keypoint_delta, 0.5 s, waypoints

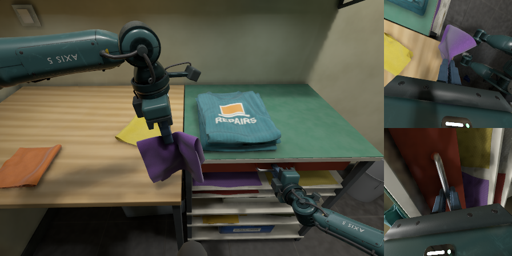R 315 584 451, -2 32 95, 0 95 -32, 12. L -57 299 325, 14 99 0, 17 -2 -99, 4. Base. Head 0 40. Camera 1297, 0 64 77, 100 0 0

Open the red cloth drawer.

R500497498500505499500495503 L500500500499500504501499495 B500500500 E500500
